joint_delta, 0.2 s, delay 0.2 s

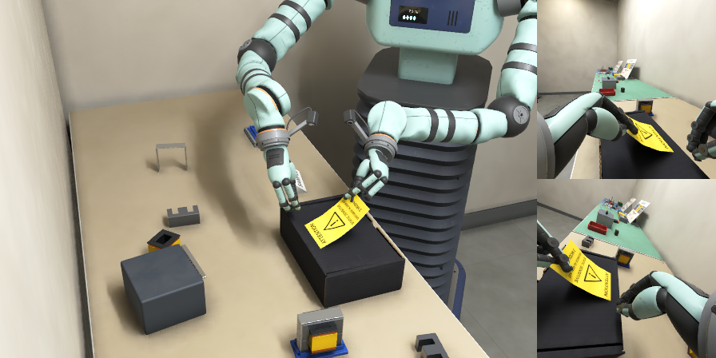R joints 51 35 -34 73 73 -65 44, 626 -152 903, -6 34 -94, 99 16 0, 0, tips 13 36 105, 18 44 105, 4 41 105. L joints 44 3 -44 78 -9 -76 144, 603 -52 925, 63 -49 -60, -71 -68 -20, 0, tips 6 -46 100, 17 -31 100, 5 -39 53. Torso joints 284. Base. Camera 1539 141 1542, -80 -30 -52, -35 94 -1

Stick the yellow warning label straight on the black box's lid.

R521477494468489504502500t500504499i500497499m500499499 L501498501495500503501500t508495498i500502499m500500500 B500500500
